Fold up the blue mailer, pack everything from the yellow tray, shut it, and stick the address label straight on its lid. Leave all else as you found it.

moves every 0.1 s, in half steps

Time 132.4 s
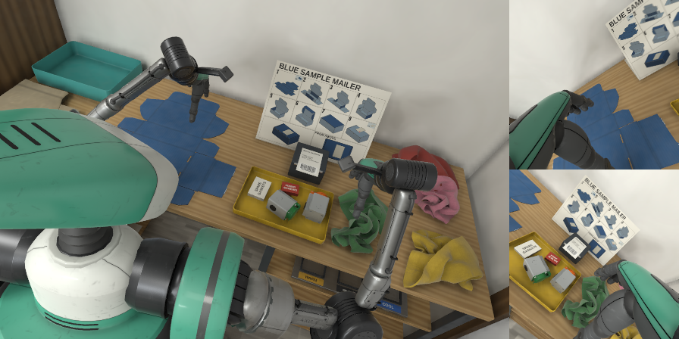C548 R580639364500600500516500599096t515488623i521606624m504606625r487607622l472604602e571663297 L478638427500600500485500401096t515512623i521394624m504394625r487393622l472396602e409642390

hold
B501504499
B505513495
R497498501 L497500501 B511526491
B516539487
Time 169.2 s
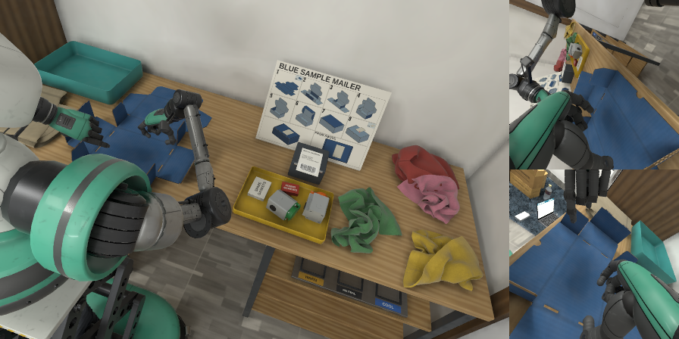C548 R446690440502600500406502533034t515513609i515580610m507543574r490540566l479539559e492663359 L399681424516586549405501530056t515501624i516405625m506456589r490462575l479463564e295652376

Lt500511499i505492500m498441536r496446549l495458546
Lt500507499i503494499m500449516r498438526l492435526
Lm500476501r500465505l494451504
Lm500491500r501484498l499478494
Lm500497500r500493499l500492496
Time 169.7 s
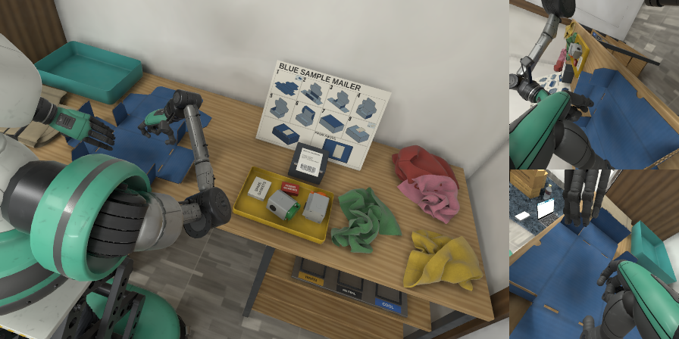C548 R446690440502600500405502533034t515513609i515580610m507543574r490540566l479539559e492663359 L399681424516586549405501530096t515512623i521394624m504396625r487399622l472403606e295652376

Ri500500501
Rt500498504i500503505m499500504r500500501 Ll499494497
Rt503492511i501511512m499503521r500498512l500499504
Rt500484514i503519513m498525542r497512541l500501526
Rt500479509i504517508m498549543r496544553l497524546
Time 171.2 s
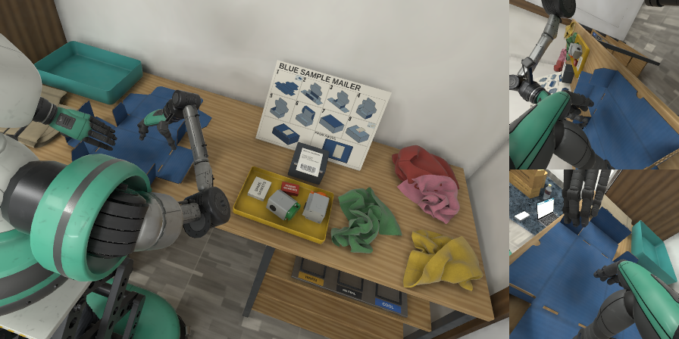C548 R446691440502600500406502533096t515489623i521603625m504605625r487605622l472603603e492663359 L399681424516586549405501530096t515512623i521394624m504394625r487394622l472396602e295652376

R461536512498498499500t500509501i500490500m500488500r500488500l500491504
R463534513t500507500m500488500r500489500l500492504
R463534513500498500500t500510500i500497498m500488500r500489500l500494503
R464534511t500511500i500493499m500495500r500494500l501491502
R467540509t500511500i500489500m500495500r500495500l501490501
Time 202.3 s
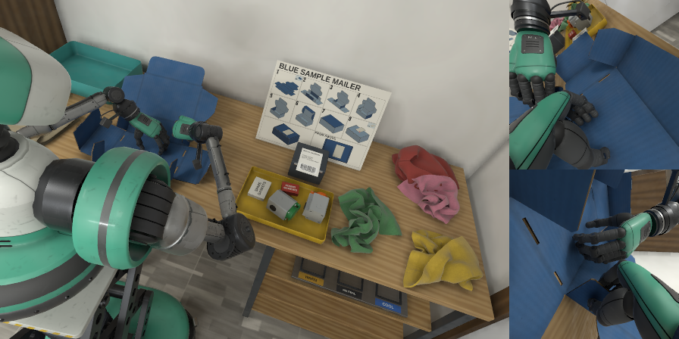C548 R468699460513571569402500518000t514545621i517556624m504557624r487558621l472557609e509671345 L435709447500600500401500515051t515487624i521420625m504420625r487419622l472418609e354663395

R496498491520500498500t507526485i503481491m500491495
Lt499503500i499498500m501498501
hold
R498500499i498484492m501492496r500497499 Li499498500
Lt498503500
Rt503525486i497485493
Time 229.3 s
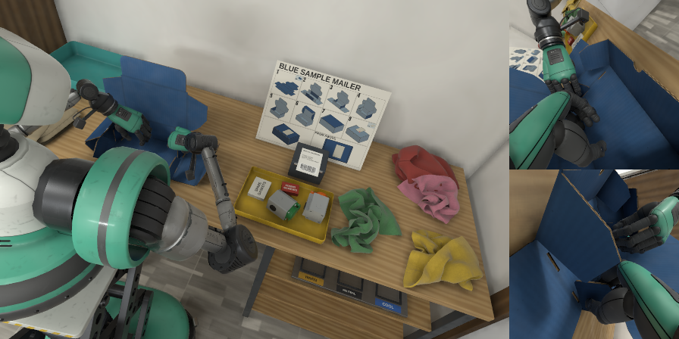C548 R466704449513579560403499522000t516543623i521556625m504555625r488555621l472553609e510672338 L423701445503598522402498520031t514476624i521430626m504430625r487430621l473428609e341669387

L501588498
L501556498
L500526500
hold
Li501497501
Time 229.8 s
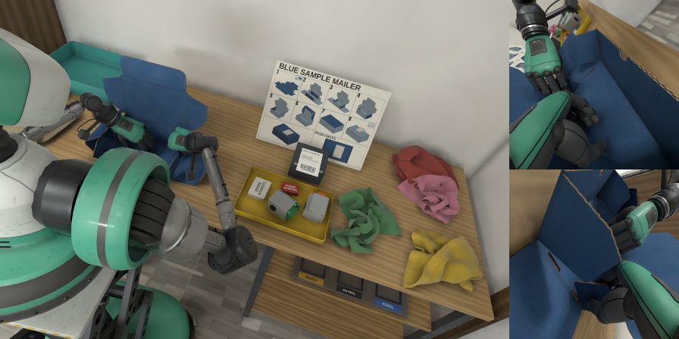C548 R466704449514578561403499523000t516543623i521556625m504555625r488555621l472554609e510672338 L424709445504598521402500520029t514476624i520433624m504430625r487430621l473428609e342671384

Li501496501
Li501495501
Rt503512495m500497498 L495516501t501503500i501492501m500497500r500497500l500497500
Rt503517492i500489495m500495497 L497478498i501491502e502498504
Rt503518492i500488495 L499432490t501505501i501490502m500497500r500497500l500497500e499492511
Rl501498499 L501394478500496500500t500506501i500493501m500496500r500495500l500495500
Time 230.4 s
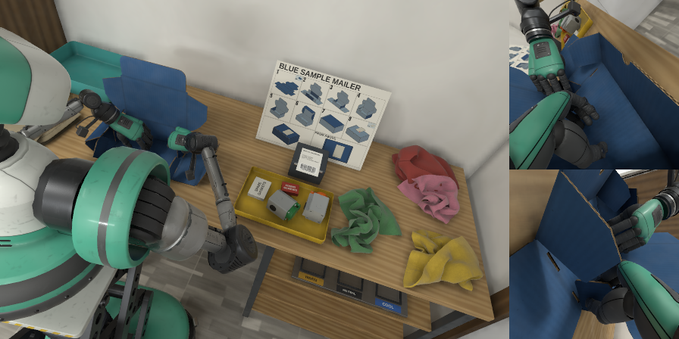C548 R466704449513579560403499522000t517544623i522557625m504555624r488555621l472553609e510672338 L423703444503598520402499520038t515479624i521424626m504427625r487427621l473425609e342671385

Rm500495498 L498392464499488497500t500503500i500500499m500498500r500497500l500497500
Rl500499500 L492420445500478493500t500506500i500497499m500493500r500493500l500493500
L489454427500468488500t500501500i500501500m500498500r500498500l500498500
L486480416499464486500t500506500i500495500m500494500r500494500l500494500
L486492416500462484500t500502500i500499500m500498500r500499500l500499500
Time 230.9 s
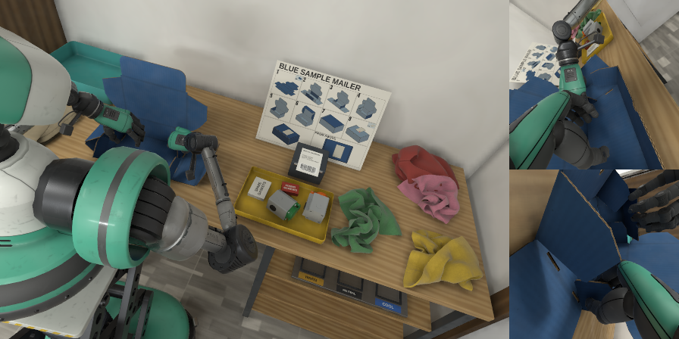C548 R466704449513579560403499522000t517544623i522557625m504555624r488555621l472553609e510672338 L422686429506597522400507500049t515485625i521421626m504421625r487420621l473418610e333673377

L488506420500462484500t500507500i500493500m500493500r500494500l500494500e462530402
L490522425499464486500t500501500i500499500m500499500r500499500l500499500
L495544460499476490500t500506500i500494500m500494500r500494500l500495499
L502560501t500506500i500494500m500494500r500493500l500495499
L510544538500498500500r500494500
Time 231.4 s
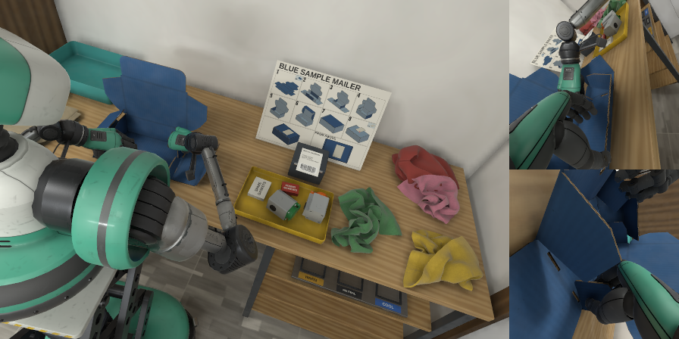C548 R466704449514578560403500523000t517544623i522557625m504555625r488555621l472553610e510672338 L420693416511596524404517476065t515493625i521413626m504413625r487413621l472410609e326678357

L515512555
L515490562t500501500
L514490556
R502510501505500496500i498487495l501499499 L510492538
R503510499513500494500
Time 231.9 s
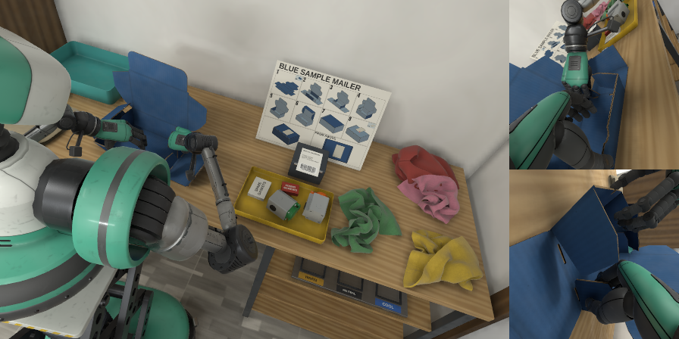C548 R466704449514578561403500523000t517544623i522557625m504555624r488555621l473552609e510672338 L423693429511597524404517476072t516497625i521411626m504411625r487410621l473410609e332678366

R502510497518502492500 Lt499498500
R503510499519502490500
R503510499519500490500
R503508499519500490500 Lt499498500
R503508499519500490500
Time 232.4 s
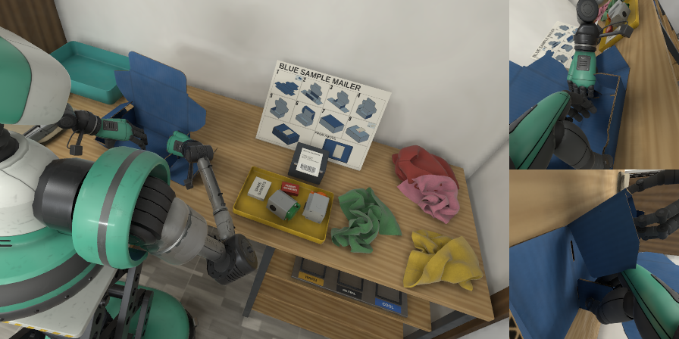C548 R466705449519565573403503523000t517544623i521557625m504555625r488555621l473553609e510673332 L423693429511596524404517476071t515497624i521411626m504411625r487410621l473410609e332678366

R503508499521500491500
R503510499525500489500t501517493l501500500 Lt499497500
R503510499528500488500
R503508499521500491500
R503506502510500494500
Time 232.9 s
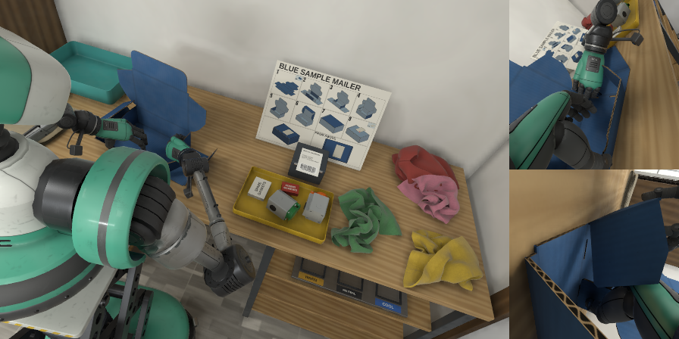C548 R466705449523548584403506523000t517543623i521556625m504555625r488555621l473553609e509674326 L423693429511596524404517476070t515495624i521411626m504411625r487410621l473410609e332678366

R503506502t501517492l499500500
hold
hold
R501502503485498505500 L486506504496488491500t500499500i500502500m500502500r500503500l500501500
R502500504471498511500t502526486i499482492m501492496r500498499l500499500 L472510505494476483500t500496500m500501500r500506500l500504500
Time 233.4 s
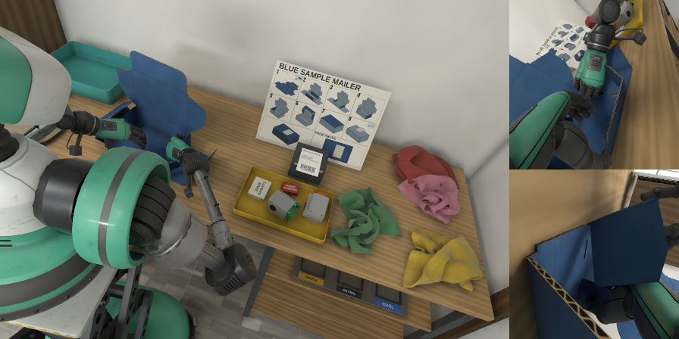C548 R466705449521553582403506522000t516544623i521557625m504555625r488555621l472553609e510674327 L422694430513596523407520470068t515495624i521412625m504412625r487412621l473413610e331678365

R502500504463496513500t503531482i499479490m501491495 L464514507493470480500t501483499i499508500m500505499l500503500
R500500504463496513500l500498500e507488543 L464512507496470479500t501476498i499512500m500507500r500504500l499501499
R501502505462496515500r500499500 L464512507496470479500t500501500i500501500m500502500l499495498
R502502504463496513500i501478490m500491496 L465512505493472480500i500502500m500504501r500507500l499499498
R502504501474498508500i501477489r500499500l500501500 L468512507495474481500i500505500m500509500r500511500l499504498
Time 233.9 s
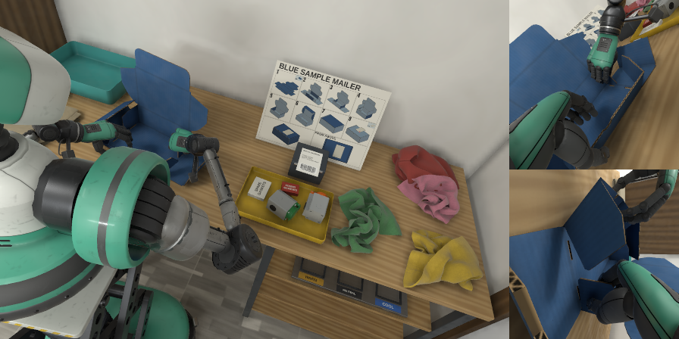C548 R467704449512577563402501518000t515545622i519557625m504555624r488554620l472552609e513670338 L413697431525594523422534447054t515488624i521419626m504418625r487421621l473417610e327679350

L474514508497478482500i500508500m500512500r500512500e506508450
L487514506501486487500i500511500m500512500r500511500l500508499e506506465
R498508499497500501500i498477489r500499500l500499500 L496514507502494492500t500495500i500502500m500500499r500503500l500507500
L501508505t501481498i500507498m500501499r500501500l500506500
Lt500495500i500505500m500505500r500502500
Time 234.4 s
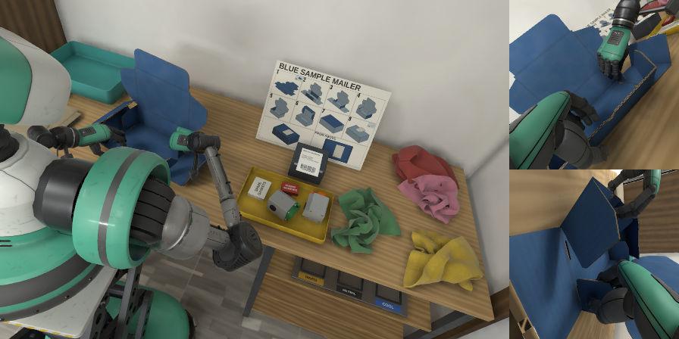C548 R467704449511578561402500519000t516545622i522557625m504554624r488553620l472552609e513670339 L411699433531592526430540441034t515479624i521431625m504428625r487431621l473428609e327680343

Lt500496500m500504501l500504500
Rr500498499l500501500 Lt499498501i500503501m500504501r500505500l500505500
Li500506500m500505500r500505500l500505500
Lt500495500i500506500m500506500r500505500l500505500
Lt500494500i500506500m500506500r500505500l500505500
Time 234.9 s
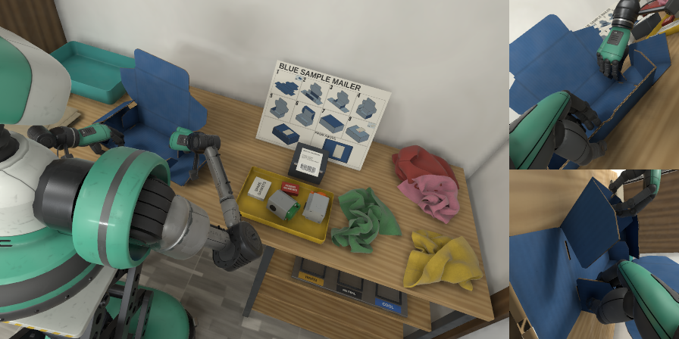C548 R467704449511578561402500519000t516545622i522557625m504554624r487553620l472553609e513670339 L411699433531592526430540441022t515475625i521439626m504437626r487439622l472435609e327680343

Lt500494500i500506500m500505500r500505500l500505500
Lt500494500i500506500m500506500r500505500l500505500
Lt500494500i500507500m500506500r500505500l500505500
Lt500494500i500506500m500506500r500505500l500505500
Lt500494500m500506500r500505500l500505500
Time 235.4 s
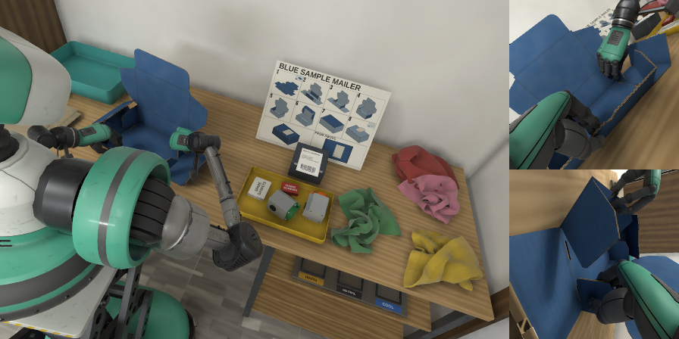C548 R467704449511578561402500519000t516545622i522557625m504554624r487553620l472553609e513670339 L411699433531592526430540441005t515467625i521447626m504447626r487447622l472444609e327680343

Lt500496499i500505498m500502499r500504500l500505500
Lt502481493i499512495m501504497r500506500l500507500
Lt504468485i498518492m501506496
Lt505461479i498521489m501508495
R500508500t502529484m501492497l501499500 L503500495500496500500t504463480m500505497
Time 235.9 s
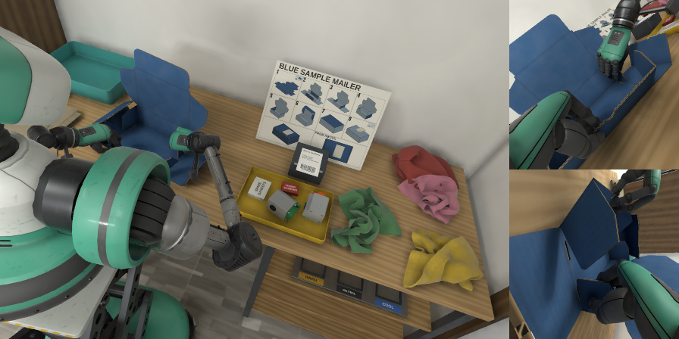C548 R467704449511578561402500519000t516545622i522557625m504554624r487553620l472553609e513670339 L411699433531591526431540441000t517462624i522448626m505452622r487453622l472451609e327680343

R503508499 L508500486500494500500t503464481i496526487m500506497
R504508500 L514502476500488500500t503466482
R503510502 L518502469499482502500t503466482
R505510503 L523502460499478502500
R505510503 L524502458499478502500
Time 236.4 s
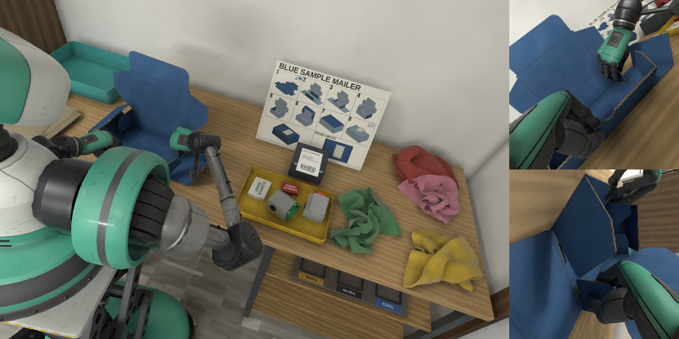C548 R467704449511578561402500518000t516545622i522557625m504555625r487553620l473552609e513669339 L415699425527591530440541431000t517462624i521448626m505452623r487453622l472451609e335683332

R504510505 L525502461499478502500e554502434
L522502466499478502500e541498448
L517502475499484502500e525496464
L512502484499490502500e515498481
R504514505 L508498498495496504500t501466482m500507496e508504509
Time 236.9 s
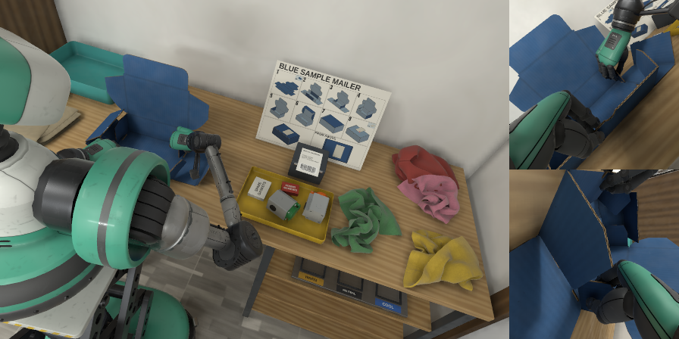C548 R467704449511579561402500518000t516545622i522557625m504555625r487554620l473553610e513669340 L419699419522591534450541423000t517462624i521448626m504452623r487453622l472451609e345683320

R504516505 L507494508489498507500e503510539
R504520505 L508492518482500511500e501516567
R504522505 L507492525479502513500e501516586
L509492528478502515500e504514594
L508494530478502515500e508508595
